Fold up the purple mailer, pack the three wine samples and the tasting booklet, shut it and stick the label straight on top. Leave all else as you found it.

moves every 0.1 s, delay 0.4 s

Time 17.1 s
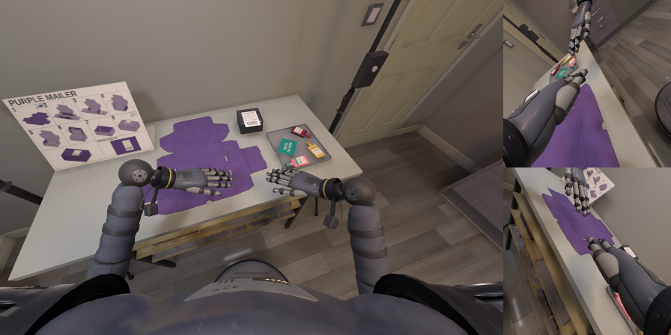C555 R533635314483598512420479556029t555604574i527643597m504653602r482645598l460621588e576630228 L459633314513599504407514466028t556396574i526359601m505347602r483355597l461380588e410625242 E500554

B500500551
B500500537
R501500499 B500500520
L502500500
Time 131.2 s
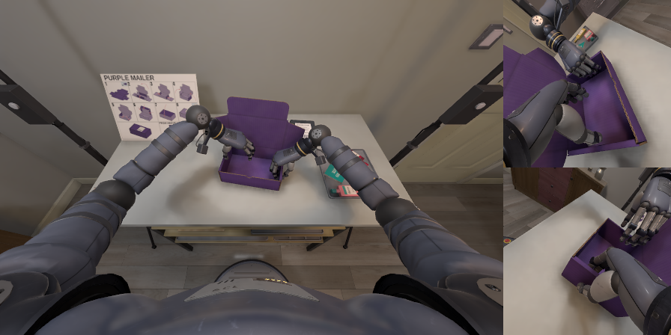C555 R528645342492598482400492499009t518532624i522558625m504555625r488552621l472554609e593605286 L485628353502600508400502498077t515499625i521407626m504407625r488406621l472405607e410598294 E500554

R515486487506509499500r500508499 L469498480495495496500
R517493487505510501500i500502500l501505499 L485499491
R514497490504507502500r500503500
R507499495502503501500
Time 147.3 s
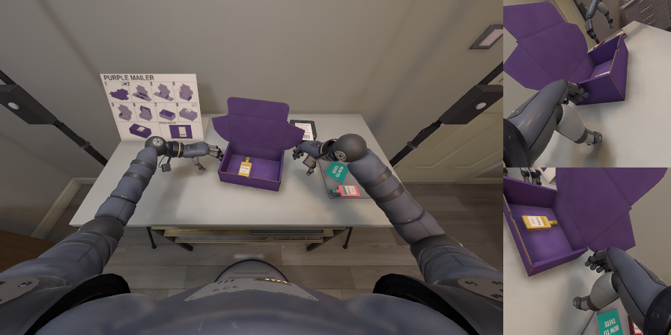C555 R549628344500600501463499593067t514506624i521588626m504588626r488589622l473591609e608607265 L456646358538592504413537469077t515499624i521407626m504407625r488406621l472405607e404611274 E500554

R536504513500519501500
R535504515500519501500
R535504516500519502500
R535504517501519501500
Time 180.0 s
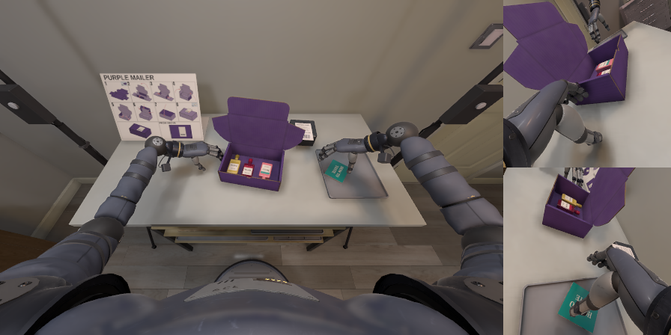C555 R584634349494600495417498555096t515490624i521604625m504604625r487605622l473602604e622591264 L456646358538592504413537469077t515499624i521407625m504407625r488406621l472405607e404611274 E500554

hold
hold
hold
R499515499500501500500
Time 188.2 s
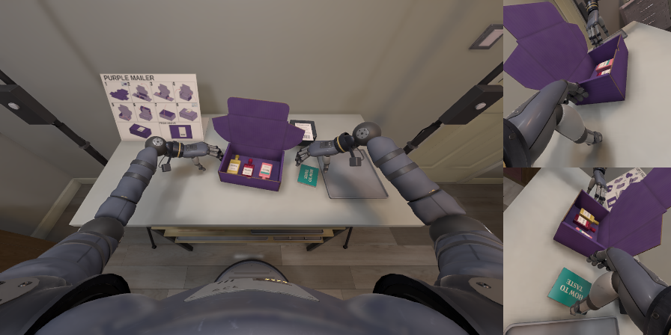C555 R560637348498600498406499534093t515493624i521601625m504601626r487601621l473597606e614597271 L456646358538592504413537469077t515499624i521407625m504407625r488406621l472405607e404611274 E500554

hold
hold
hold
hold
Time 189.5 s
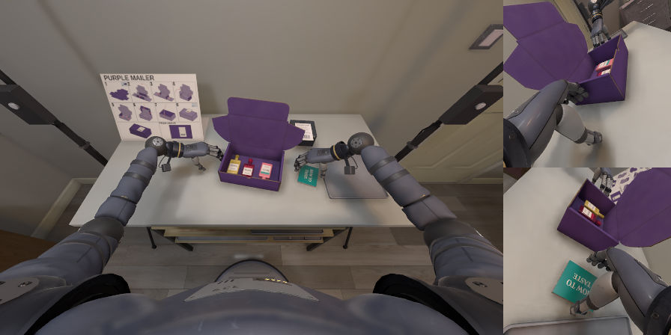C555 R560647348498600499406499534093t515493624i521601625m504601626r487602621l473597606e612600270 L456646358538592504413537469077t515499624i521407625m504407625r488406621l472405607e404611274 E500554

R500507499
R501503499
hold
Rt500505500i500496500m500496500r500495500l499495502
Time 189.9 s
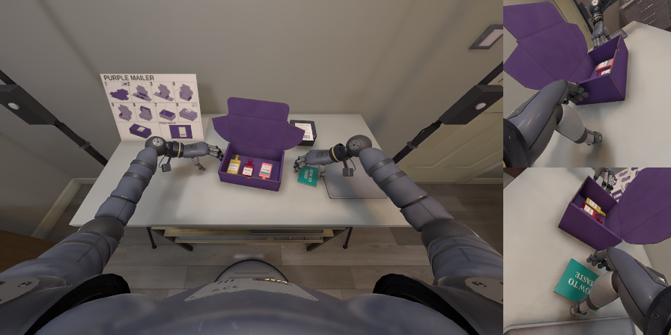C555 R560650348498600499406499534093t515493624i521601625m504601626r487602621l473597606e611601270 L456646358538592504413537469077t515499624i521407625m504407625r488406621l472405607e404611274 E500554

Rt500506500i500495500
Rt500506500r500494500l500495502
Rt500506500i500496500m500495500r500494500l500495501
Rt500506500i500495500r500494500l500497500
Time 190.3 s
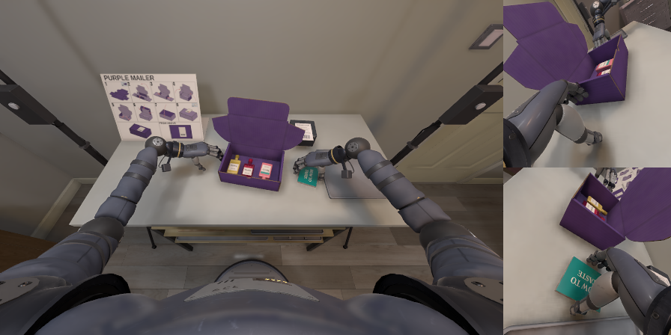C555 R560652348498600499406498534093t515493624i521601625m504602626r487602621l473597606e611602270 L456646358538592504413537469077t515499624i521407625m504407625r488406621l472405607e404611274 E500554

Rt500506500m500495500r500494500
Rt500501500i500499500m500495500r500494500l499502499
Ri500501500m500495500r500500501
Rm500495500r500501500l499503498
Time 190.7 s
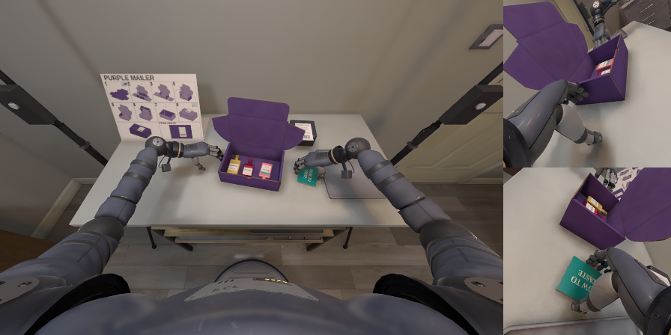C555 R560652348498600499406498534082t515500624i521595625m504598625r487595621l473588610e611602270 L456646358538592504413537469077t515499624i521407625m504407625r488406621l472405607e404611274 E500554

Rm500495500l499508498
Rt500505501i500499500m500499500
Rt500510501i500496500m500499500r500499500
Rt500511501
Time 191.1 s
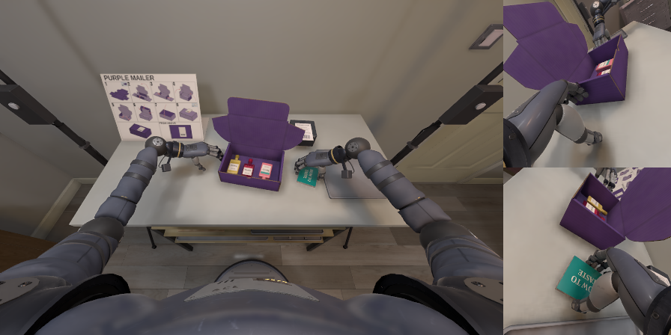C555 R560652348498600499406498534077t516500624i521593625m504593625r487591621l473583611e611602270 L456646358538592504413537469077t515499625i521407625m504407625r488406621l472405607e404611274 E500554

Rt500510500m500498500
Rt500509500r500498500
Rm500497500
Ri500496501
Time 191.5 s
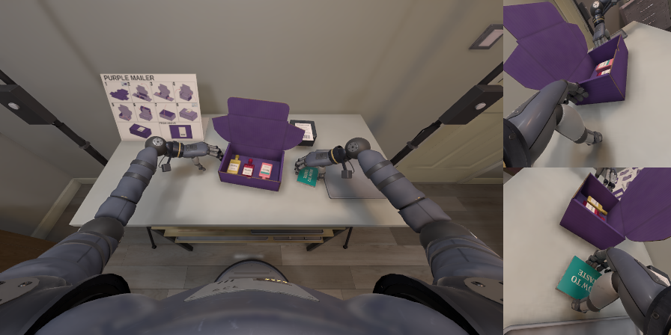C555 R560652348498600499406499534076t515501624i521592625m504592625r487592621l472590609e611602270 L456646358538592504413537469077t515499624i521407625m504407625r488406621l472405607e404611274 E500554

hold
hold
hold
R499490500
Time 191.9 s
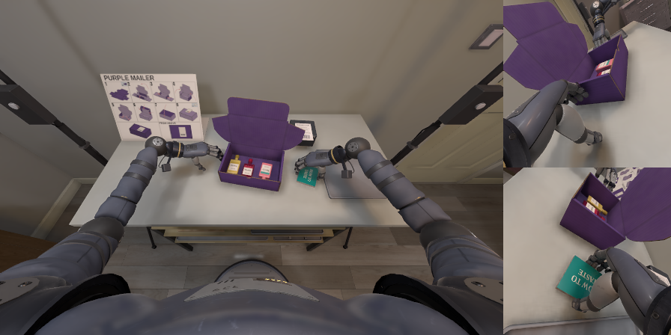C555 R560652348498600499406499534075t516502624i521592625m504592625r487592621l472591609e611602270 L456646358538592504413537469077t515499624i521407625m504407625r488406621l472405607e404611274 E500554

R499478500
R496466499
R489459495500499500500t500506500i500496500m500497500r500499500
R478458490500498500500t500505500i500496500m500497500r500499500
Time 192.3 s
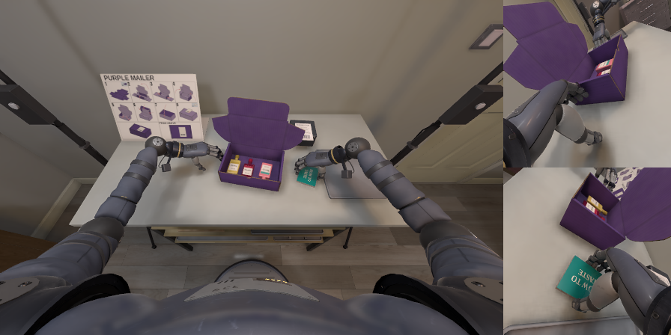C555 R560652348498600499406499534075t516502624i521592626m504592625r487592621l472591609e611602270 L456646358538592504413537469077t515499624i521407625m504407625r488406621l472405607e404611274 E500554

R469463486500497500500t499502500i500500499m500497500r500496500l500497500
R476479490t499503500i500498499m500495500r500495500l500495500
Rt500503500i500497500m500495500r500495500l500495500
Rt500503500i500495500m500495500r500495500l500495500
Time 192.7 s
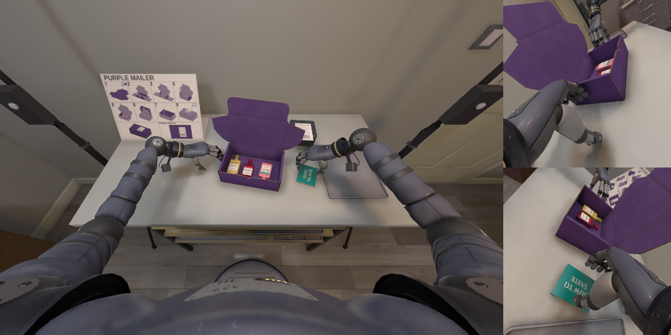C555 R558639347498600499406499533063t516510624i521588626m504589625r487590621l472591609e613598271 L456646358538592504413537469077t515499624i521407625m504407625r488406621l472405607e404611274 E500554

Rt500503500i500495500m500495500r500495500l500494500
Rt500503500i500495500m500495500r500495500l500494500
Rt500503500i500495500m500495500r500495500l500495500
Rt500503500i500495500m500495500r500495500l500494500
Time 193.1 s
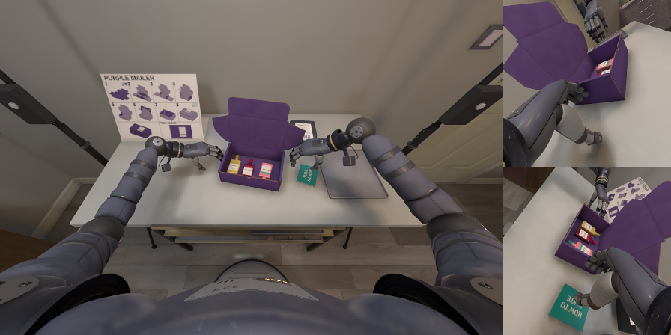C555 R549629343499600499405499531055t515514624i521585625m504584625r487585621l473585609e613597273 L456646358538592504413537469077t515499624i521407625m504407625r488406621l472405607e405611274 E500554

Rt500503500i500495500m500495500r500495500l500494500
Rt500504500i500495500m500495500r500495500l500495500
Rt500504500i500495500m500495500r500495500l500495500
Rt500504500i500495500m500495500r500495500l500495500
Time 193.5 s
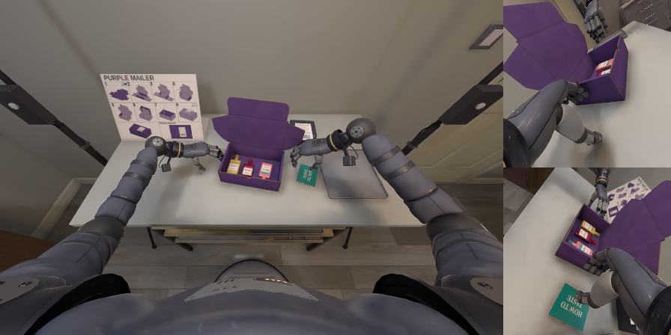C555 R549630344498600499405499531045t515518624i521579625m504578625r487579621l472578609e613597273 L456646358538592504413537469077t515499624i521407625m504407625r488406621l472405607e404611274 E500554

Rt500504500i500495500m500495500r500495500l500495500
Rt500504500i500495500m500495500r500495500l500495500
Rt500505500i500495500m500495500r500495500l500495500
Rt500505500i500495500m500495500r500495500l500495500
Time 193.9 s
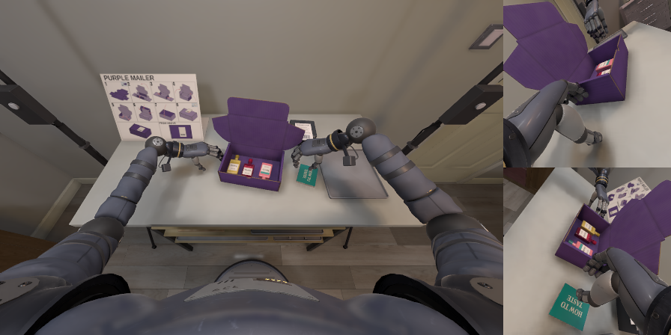C555 R549630344498600499405499531035t515522624i521572625m504571625r487573621l472572609e613597273 L456646358538592504413537469077t515499624i521407625m504407625r488406621l472405607e404611274 E500554

Rt500505500i500495500m500495500r500495500l500495500
Rt500505500i500495500m500495500r500495500l500495500
Rt500505500i500495500m500495500r500495500l500495500
Rt500505500i500494500m500495500r500495500l500495500
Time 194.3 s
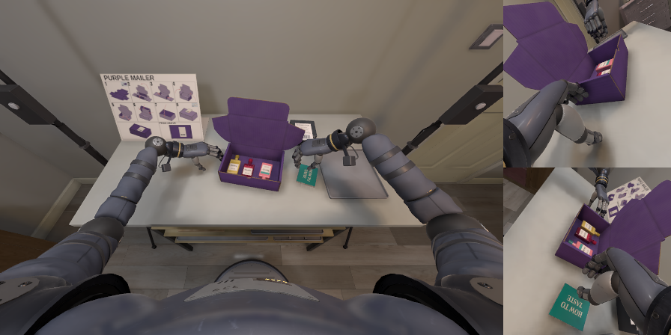C555 R549630344498600499405499531024t515526625i521566625m504565625r487566621l472565609e613597273 L456646358538592504413537469077t515499624i521407625m504407625r488406621l472405607e404611274 E500554

Rt500505500i500494500m500495500r500495500l501495500
Rt500505500i500494500m500495500r500495500l501495500
Rm500497500r500498500l500498500
R504503500t500491500i500511500m500512500r500509500l500511500
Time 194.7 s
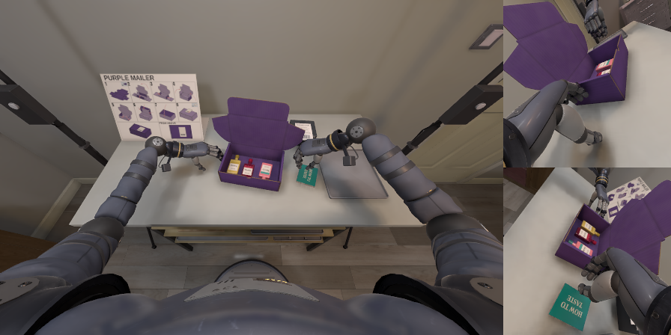C555 R549630344498600499405499531012t515533625i521560626m504559625r487560621l472559609e613597273 L456646358538592504413537469077t515499624i521407625m504407625r488406621l472405607e404611274 E500554

R509508500500501500500t500481500i500518500m500522500r500520500l499520500
R513512500500502500500t500474500i500527500m500524500r500525500l500526501
R514513501500503500500t500472499i500528499m500523500r500527500l500525500
R513514500t500473499i500529499m500523500r500521501l500526496
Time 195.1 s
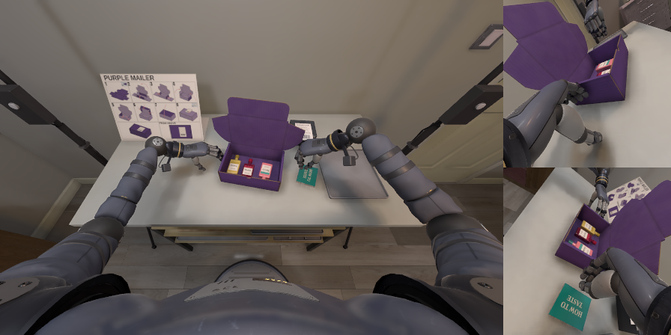C555 R549630344498600499405499531000t515538625i521553626m504553625r487555622l473553609e613597273 L456646358538592504413537469077t515499625i521407625m504407625r488406621l472405607e404611274 E500554

R510514500500501500500t500480500i500517500m500521500r500518499l501516495
R507516500500501500500i500510500r500512499l501510496
R505518500i500503500l500506497
R502520500
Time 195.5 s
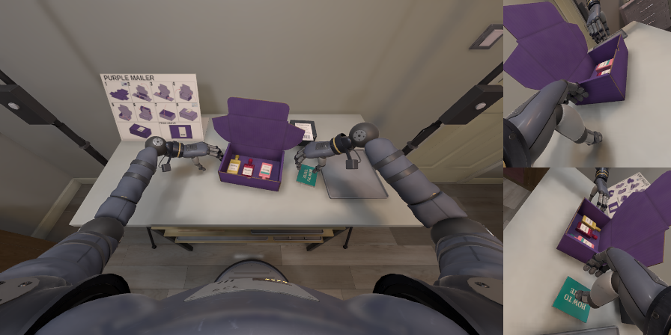C555 R554634344498600499406499533052t515513625i521580626m504579626r487581622l472582611e615597270 L456646358538592504413537469077t515499625i521407625m504407625r488406621l472405607e404611274 E500554

R500520500
R500515500
hold
hold
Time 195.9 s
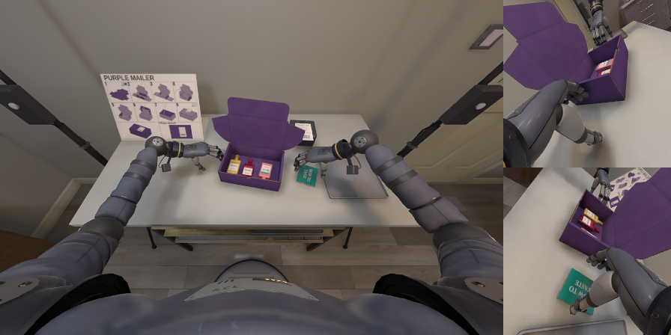C555 R558641344498600499406499535092t515493625i521600626m504600626r487600621l473597606e615598268 L456646358538592504413537469077t515499624i521407625m504407625r488406621l472405607e404611274 E500554

hold
R500505500
R500510500
R500512500
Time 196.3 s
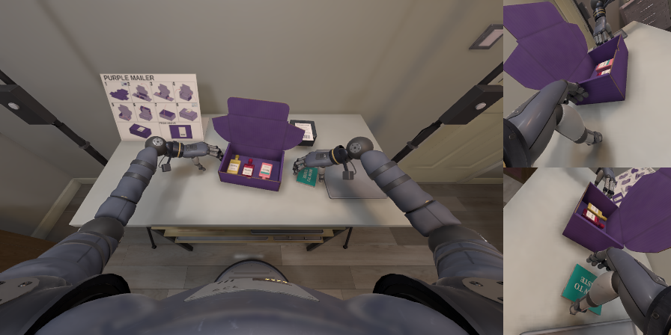C555 R558647344498600499406499535092t515493625i521600626m504600626r487601621l473598606e614600267 L456646358538592504413537469077t515499624i521407625m504407625r488406621l472405607e404611274 E500554

R500510500
R500507500
hold
hold
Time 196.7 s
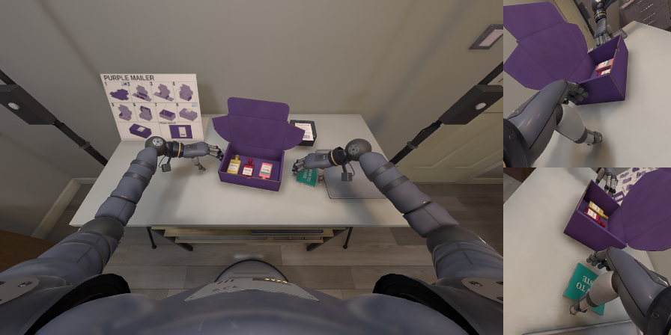C555 R558650344498600499406499535092t515493625i521600626m504600626r487601621l473598606e613601267 L456646358538592504413537469077t515499625i521407625m504407625r488406621l472405607e404611274 E500554

Rt500503500i500496500m500497500r500495500l500495502
Rm500496500r500494500
Rt499504500i500496500m500496500r500494500l500495502
Rt499504500i500496500m500495500r500494500l500494501
Rt500504500m500495500r500494500
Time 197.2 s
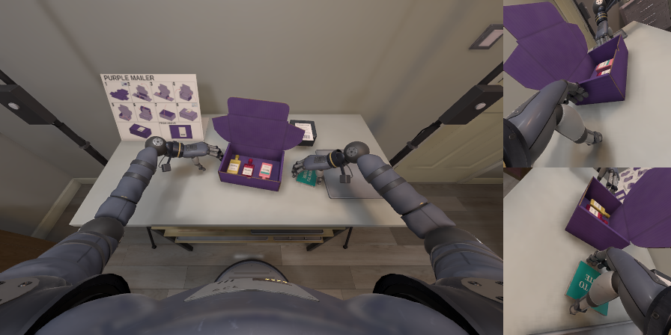C555 R558652344498600499406499535092t515493625i521600626m504600626r487601621l472598606e612602266 L456646358538592504413537469077t515499624i521407625m504407625r488406621l472405607e404611274 E500554

Rt500503500i500496500m500495500r500494500
Rt500503500i500496500m500495500r500494500l499501499
Rt500499500m500495500r500499500l499503498
Ri500496500m500495500l499503498
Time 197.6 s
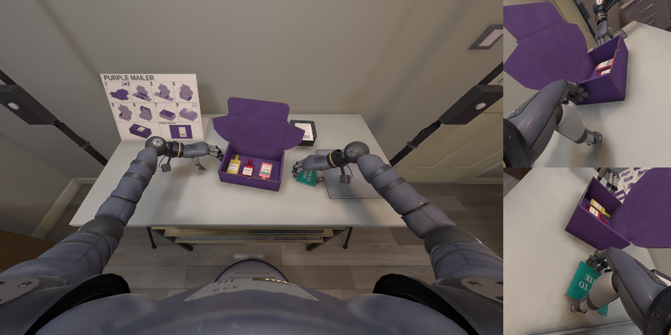C555 R558652344498600499406499535083t515497625i521595626m504596625r487593621l473588609e612602266 L456646358538592504413537469077t515499624i521407625m504407625r488406621l472405607e404611274 E500554

Ri500501500m500495500l499508498
Rm500495500
Rt500503501i501500500m499500500r500499500
Rt500506501i500497500
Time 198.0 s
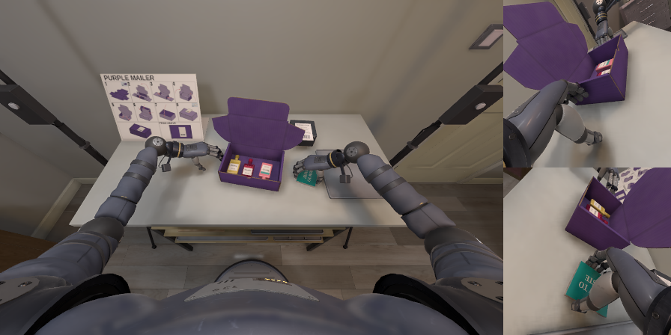C555 R558652344498600499406499535077t515498624i521590626m504590625r487589621l474582611e612602266 L456646358538592504413537469077t515499624i521407625m504407625r488406621l472405607e404611274 E500554

hold
Rt500504500m500499500r500499500
Rm501498500
hold
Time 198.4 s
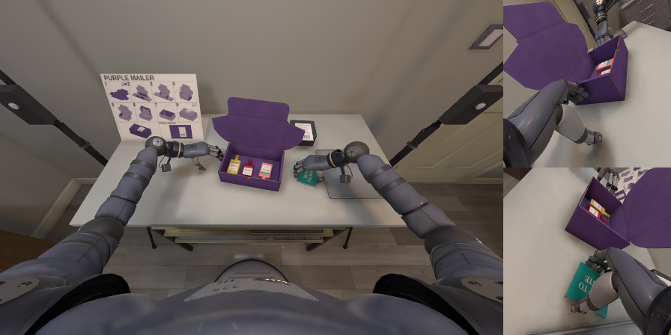C555 R558652344498600499406499535078t515497624i521591626m504588625r487589621l473590609e612602266 L456646358538592504413537469077t515499624i521407625m504407625r488406621l472405607e404611274 E500554

hold
R500500498
R499500491500498500500
R499500482500496500500
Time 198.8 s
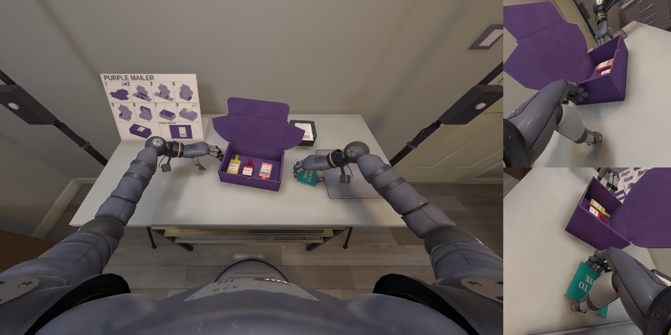C555 R558652344498600499406499535076t515498625i521589626m504589625r487588621l473590609e612602266 L456646358538592504413537469077t515499624i521407625m504407625r488406621l472405607e404611274 E500554

R499500474500493500500
R499500468500491500500t499504501i500498500m500498500
R499500462499490500500
R499500458499489500500
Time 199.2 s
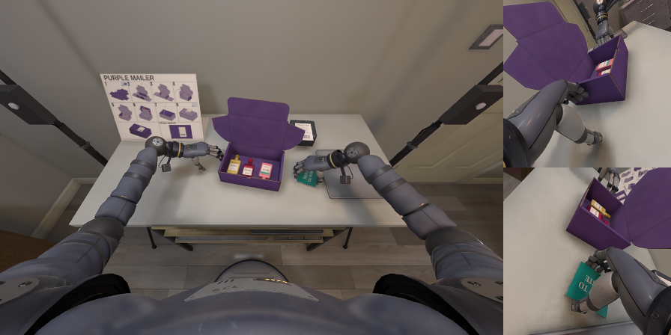C555 R558652342498600499406499534076t515498624i521589626m504589625r487588621l473590609e613602265 L456646358538592504413537469077t515499624i521407625m504407625r488406621l472405607e404611274 E500554

R499500456500488500500
R498500457500488500500
R498500457499488500500
R499500458499488500500
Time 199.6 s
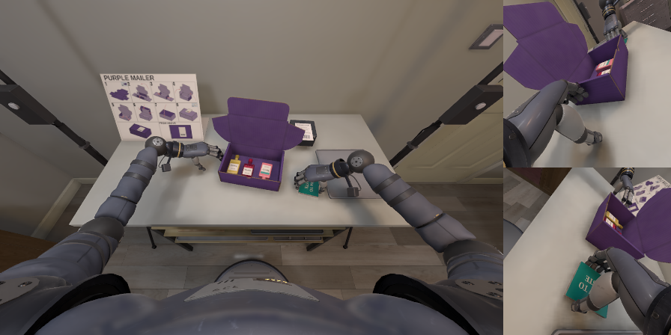C555 R557652329498600499402499522076t515498625i521589625m504589625r487588621l473590609e618600258 L456646358538592504413537469077t515499624i521407625m504407625r488406621l472405607e404611274 E500554

R499500461500489500500
R499500466500491500500
R499500472499493501500
R499500478499494501500
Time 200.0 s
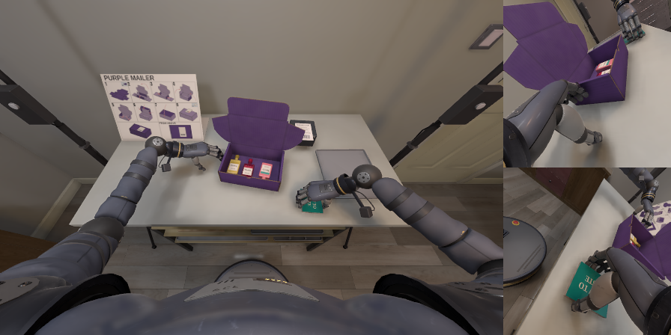C555 R557652311499600499400499504076t515498625i521589625m504589625r487588621l473590609e625594249 L456646358538592504413537469077t515499624i521407625m504407625r488406621l472405607e404611274 E500554

R499500488
hold
hold
hold
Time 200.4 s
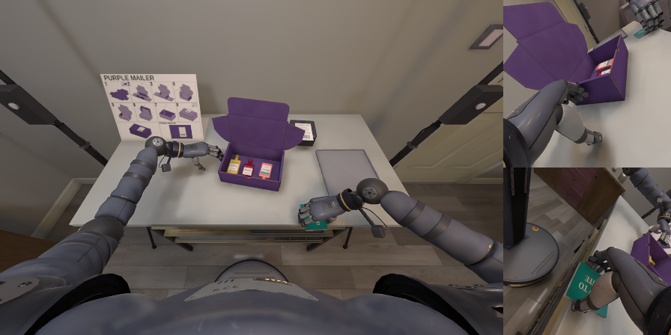C555 R556652296499600498400499490076t515498625i521589625m504589625r487588621l473590609e629588242 L456646358538592504413537469077t515499624i521407625m504407625r488406621l472405607e404611275 E500554

hold
Rt500503500
Rt500501500i500499500m500499500
Rt500499500i500501500m500501500r500501500l500501500
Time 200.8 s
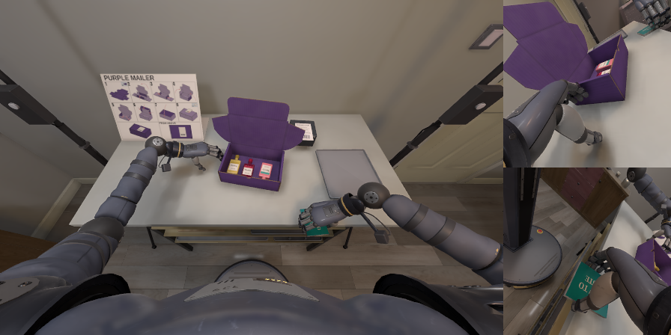C555 R556652292499600498401498487076t515498625i521589625m504589625r487588621l473590609e630587241 L456646358538592504413537469077t515499624i521407625m504407625r488406621l472405607e404611274 E500554

Rt500498500i500503500m500503500r500503500l500502499
Rt500498500i500503500m500503500r500504500l500503499
Ri500503500m500503500l500504499
Rt501500500i500505500m500506500r500507500l499507497
Rt500502500l499506498
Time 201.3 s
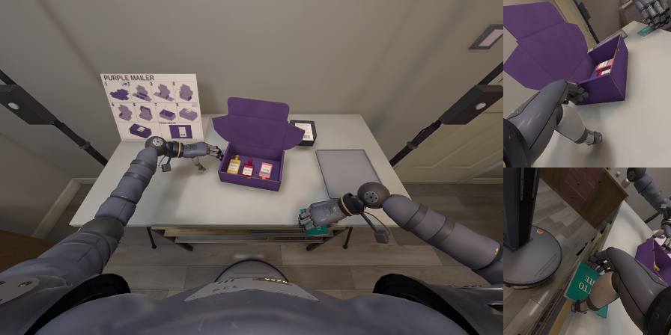C555 R556652292499600498401498488077t515497624i521589625m504589625r487588621l473590609e630587241 L456646358538592504413537469077t515499624i521407625m504407625r488406621l472405607e404611274 E500554

Rt500502500i500503500
hold
hold
R500502500499500499500
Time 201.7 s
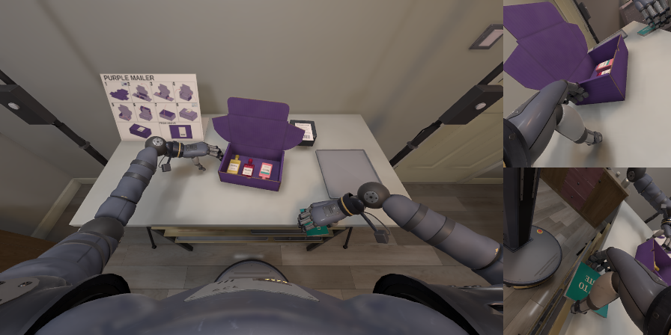C555 R556652293499600498401498488083t515495624i521593626m504593625r487593621l473593608e630587241 L456646358538592504413537469077t515499624i521407625m504407625r488406621l472405607e404611274 E500554

R501503500t500504500i500496500m500496500r500495500l500499501
R501502500499500500500t500505500m500495500r500494500
R500501499i500496500m500495500r500494500l501497501
Rt500504500i500496500m500495500r500494500l501495502
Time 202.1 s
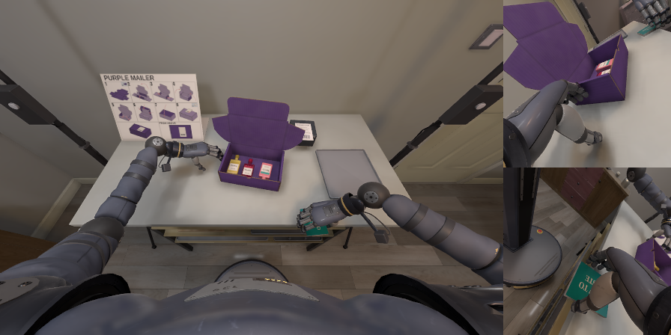C555 R556652293499600498401498488085t515497624i521596626m504597625r487597621l472597606e630587241 L456646358538592504413537469077t515499624i521407625m504407625r488406621l472405607e404611274 E500554

Rt500499500i500501500m500495500r500494500l500494502
Rt500503500i500499500m500499500r500496500l500497501
Rt500511501i500496501r500499500
Rt500520501i500492501m500499500r500499500
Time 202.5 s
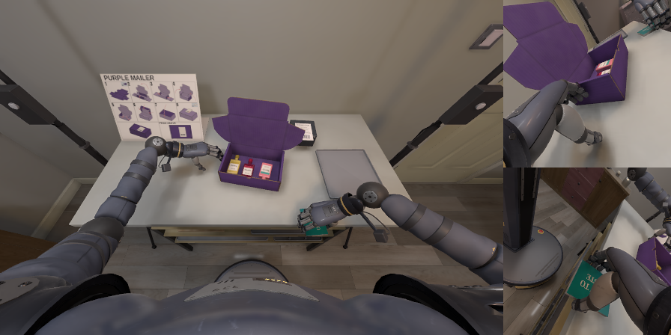C555 R556653292499600497401499488077t515501624i521593625m504592625r487592621l472594607e629587242 L456646358538592504413537469077t515499625i521407625m504407625r488406621l472405607e404611274 E500554

Rt500520500i500492500m500496499
Ri500491500m500495500r501496500
Rt500511499i500490500m500494500r501494500l500496500
Rt500511498i500488499m500492500r501493500l500493500
